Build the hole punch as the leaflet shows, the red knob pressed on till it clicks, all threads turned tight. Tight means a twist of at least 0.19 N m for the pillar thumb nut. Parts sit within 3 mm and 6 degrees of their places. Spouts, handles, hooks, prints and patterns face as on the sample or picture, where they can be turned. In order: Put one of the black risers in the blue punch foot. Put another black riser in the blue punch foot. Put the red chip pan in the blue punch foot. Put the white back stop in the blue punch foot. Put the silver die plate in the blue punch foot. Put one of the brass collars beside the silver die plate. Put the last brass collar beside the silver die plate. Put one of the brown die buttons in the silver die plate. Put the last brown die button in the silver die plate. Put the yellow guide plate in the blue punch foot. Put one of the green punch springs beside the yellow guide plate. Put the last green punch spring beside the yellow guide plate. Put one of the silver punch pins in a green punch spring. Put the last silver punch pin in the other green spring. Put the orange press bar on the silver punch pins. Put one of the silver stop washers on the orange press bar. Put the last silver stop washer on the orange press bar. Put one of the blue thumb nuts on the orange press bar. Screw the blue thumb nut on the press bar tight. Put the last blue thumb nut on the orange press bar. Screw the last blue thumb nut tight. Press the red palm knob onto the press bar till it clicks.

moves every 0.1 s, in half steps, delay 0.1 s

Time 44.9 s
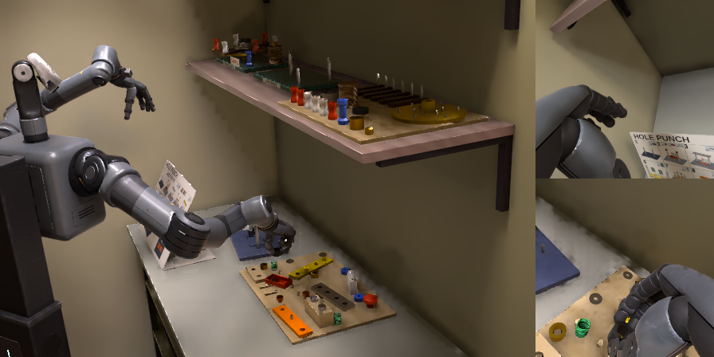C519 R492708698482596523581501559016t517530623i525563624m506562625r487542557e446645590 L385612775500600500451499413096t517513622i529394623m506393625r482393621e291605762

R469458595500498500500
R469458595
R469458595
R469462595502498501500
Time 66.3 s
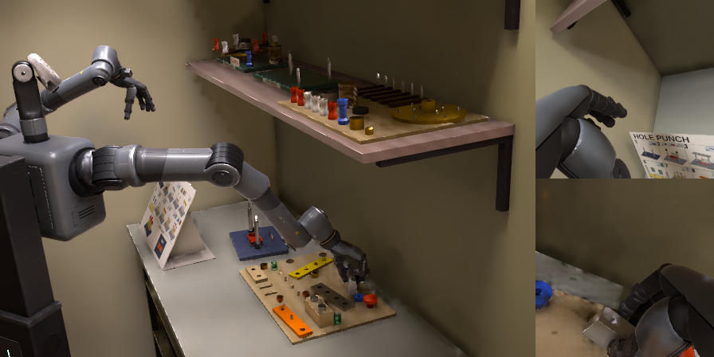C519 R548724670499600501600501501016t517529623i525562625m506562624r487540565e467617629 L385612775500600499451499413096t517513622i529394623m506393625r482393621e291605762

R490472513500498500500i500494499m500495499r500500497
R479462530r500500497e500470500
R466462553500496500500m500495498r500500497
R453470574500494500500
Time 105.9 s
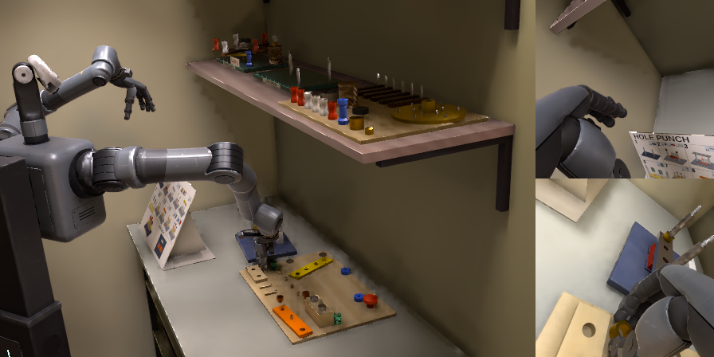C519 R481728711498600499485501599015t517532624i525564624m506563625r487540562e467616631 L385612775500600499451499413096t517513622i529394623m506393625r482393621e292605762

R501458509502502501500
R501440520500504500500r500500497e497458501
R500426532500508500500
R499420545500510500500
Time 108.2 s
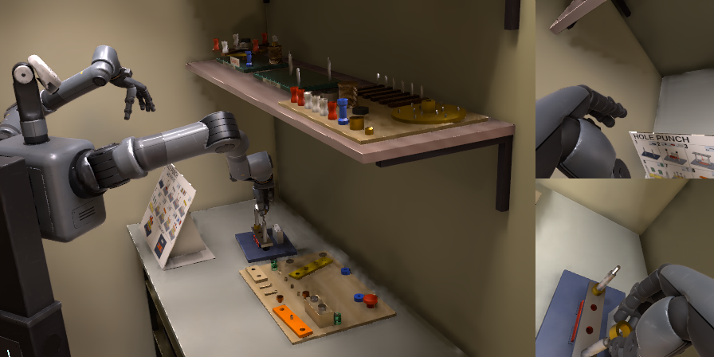C519 R483695742498600500509501600015t516532624i525563624m506563625r486543556e465599643 L385612775500600499451499413096t517513622i529394623m506393625r482393621e292605762

R500500500500502500500
hold
R501500498501500498500
R499506497503500497500
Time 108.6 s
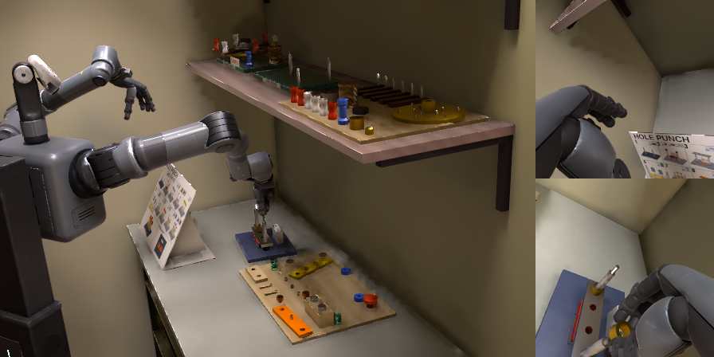C519 R484695742498600500510500599015t516532624i525563624m506563625r486543556e465599643 L385612775500600499451499413096t517513622i529394623m506393625r482393621e292605762

R498516495503500497500
R495526496503500499500
R496532499
R500524500
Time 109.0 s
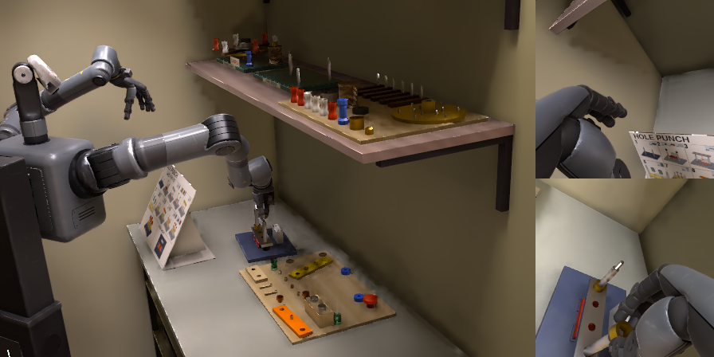C519 R483698741500600501510499599015t516532624i525563624m506563625r486543556e466601643 L385612775500600499451499413096t517513622i529394623m506393625r482393621e292605762

R500516500
R500514500
R501520498
R500534500
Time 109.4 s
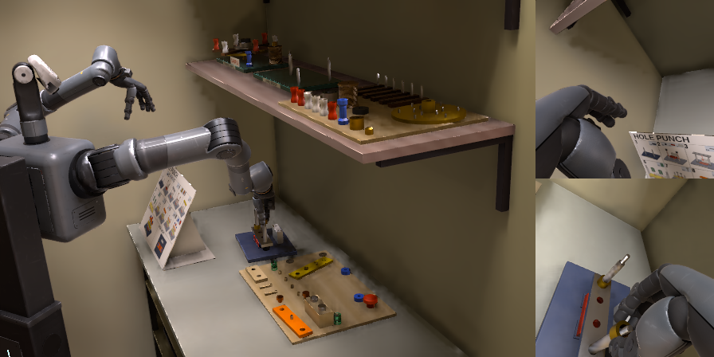C519 R483703741500600502510498599015t516532624i525563624m506563625r486543556e466604644 L385612775500600499451499413096t517513622i529394623m506393625r482393621e292605762

R500550500
R500556500
R501556498
R501542498
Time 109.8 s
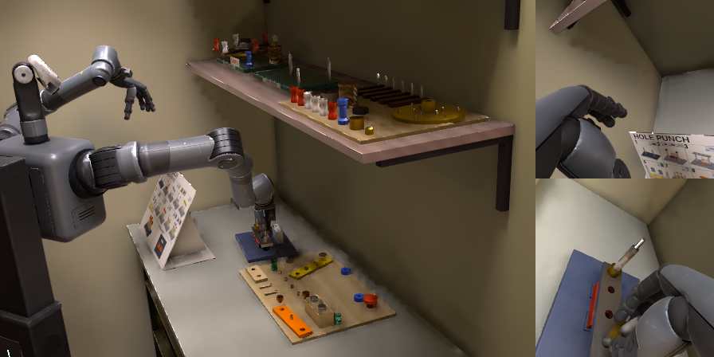C519 R483714741500600501510499599015t516532624i525563624m506563625r486543556e467611646 L385612775500600499451499413096t517513622i529394623m506393625r482393621e292605762

R498526499
R500512500
hold
Rt502510497m500493497
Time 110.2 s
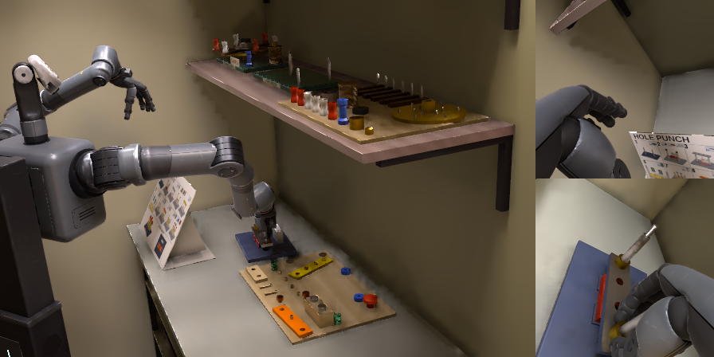C519 R483719741500600502510498599015t516532624i525563624m506563625r486543556e467617646 L385612775500600499451499413096t517513622i529394623m506393625r482393621e292605762

hold
Rt502508498i500496499m500495498
Rt500503500i500499500m500498500
R498502499t499500500i500501500m500501500
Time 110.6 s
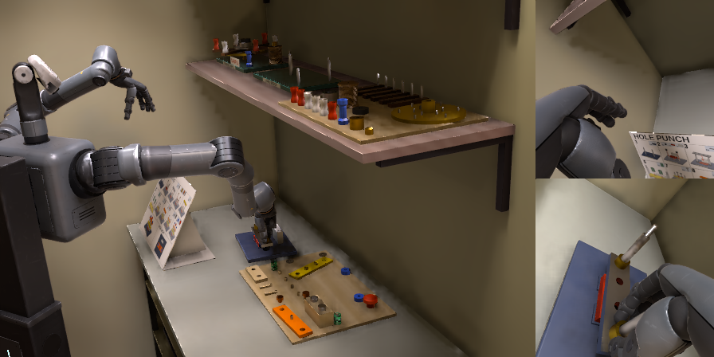C519 R483719741500600502510498599015t517531624i525563624m506563625r486543556e467617646 L385612775500600499451499413096t517513622i529394623m506393625r482393621e292605762

Rt499499500i500501500m500502500
R501498498t499498500i500502500m500502500
R500488500t500497500i500502500m500502500
R500474500t500494500i501506500m500505500r500499502
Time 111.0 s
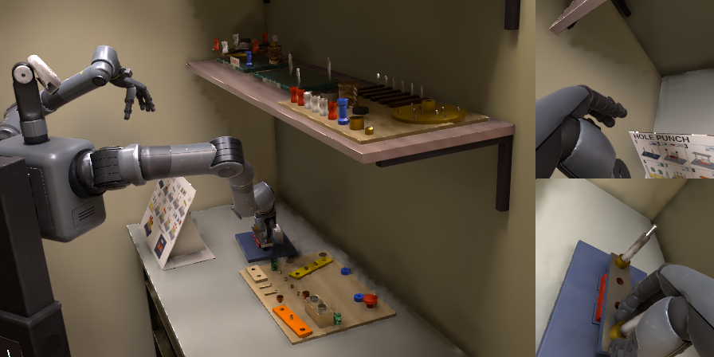C519 R483719741500600502510498599019t516530624i525566625m506566625r486543556e467617646 L385612775500600499451499413096t517513622i529394623m506393625r482393621e292605762

R500468500t501494500i501506500r500499505
R498470499i500503500r500499505
R498480499r500499505
Rr500499505
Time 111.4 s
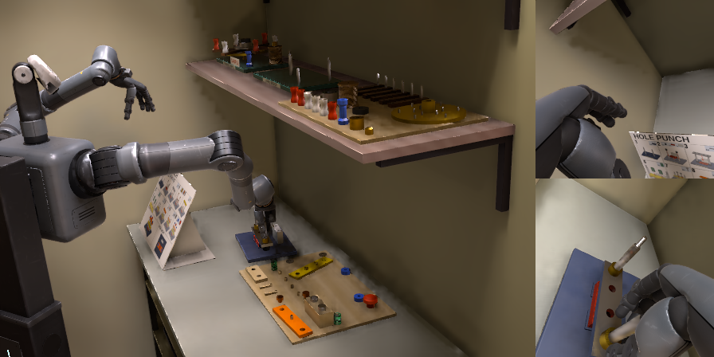C519 R483713741500600502510498599030t517524624i526571625m506570625r487542561e467612645 L385612775500600499451499413096t517513622i529394623m506393625r482393621e292605762

Rr500499505
hold
R500498500t500502500m500499500r500499502e499494502
R500486500i500498500m500498500e499484504
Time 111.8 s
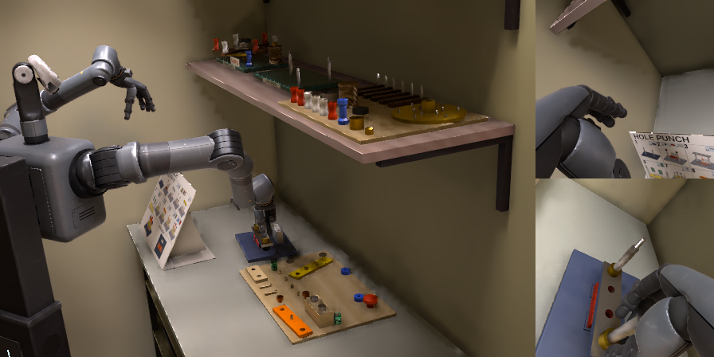C519 R483713741500600502510498599030t517523624i526570625m506570625r487541566e467611645 L385612775500600499451499413096t517513622i529394623m506393625r482393621e292605762

R499472502e497474501
R498452499e495458496
R499436497e496456483
R500434494500502500500e497468469
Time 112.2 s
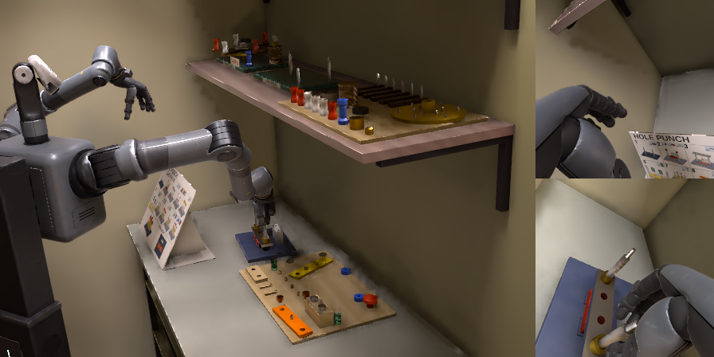C519 R483704741500600502510498599027t517525624i525568625m506569625r487540567e466606645 L385612775500600499451499413096t517513622i529394623m506393625r482393621e292605762

R501444481500504500500e498476462
R504464457498512499500
R510486433498520499500
R511508414499524502500
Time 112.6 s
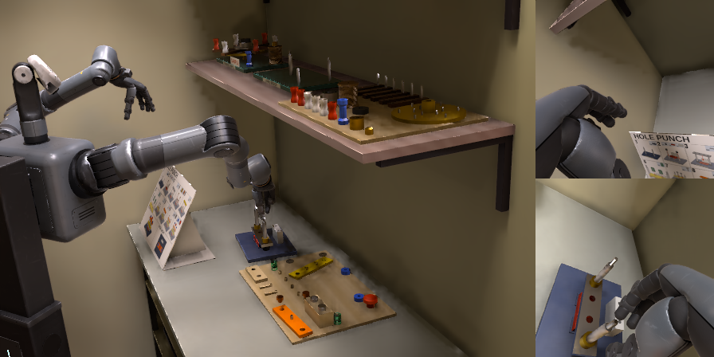C519 R484694734501600501517499599026t517525624i525568625m506568625r487540567e466600636 L385612776500600499451499413096t517513622i529394623m506393625r482393621e292605762

R512520404499528502500
R512526399499530502500
R511528401499528502500
R511530401499528502500
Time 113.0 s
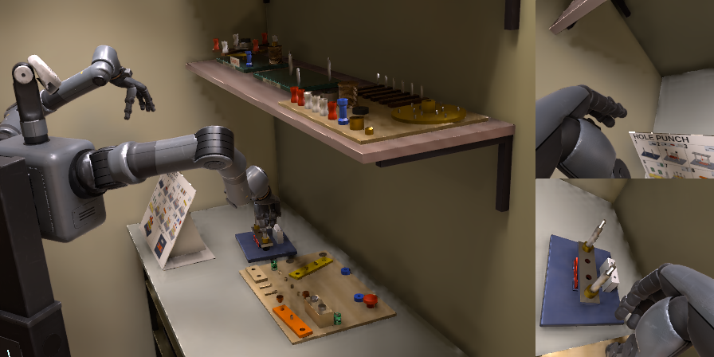C519 R487698713500600501538499593026t517525624i525568625m506568625r487540567e463602618 L385612775500600499451499413096t517513622i529394623m506393625r482393621e292605762

R512530404500528500500
R511530403500528500500
R511528401499528502500
R513528402499530502500
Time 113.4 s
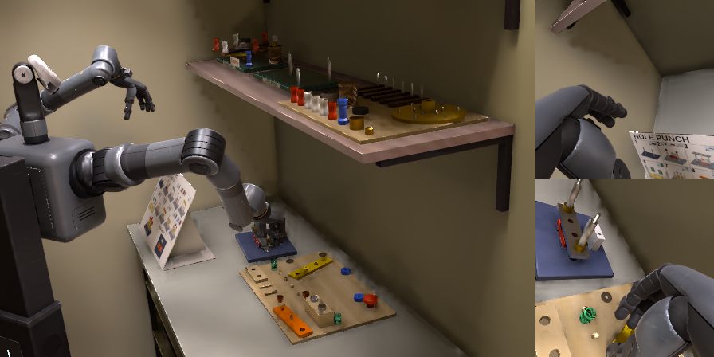C519 R489705691500600501557500582026t517525624i525568625m506568625r487540567e458600605 L385612775500600499451499413096t517513622i529394623m506393625r482393621e292605762

R512530404499530502500
R511532403499528502500
R512534406499526502500
R511540418499524502500
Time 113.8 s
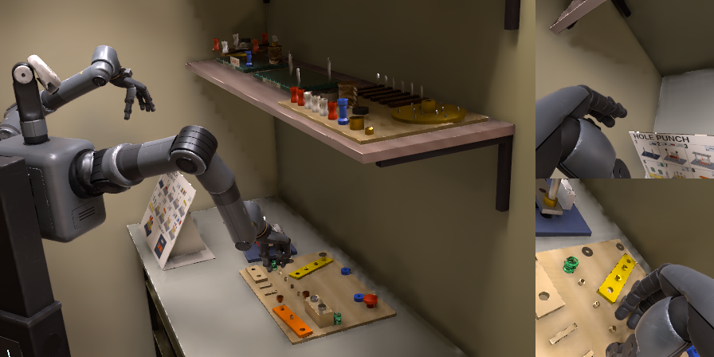C519 R492712670499600500574501568026t517525624i525568625m506568625r487540567e453597599 L385612775500600499451499413096t517513622i529394623m506393625r482393621e292605762

R508542436499520502500
R503536465500510500500
R502530484500504500500
hold
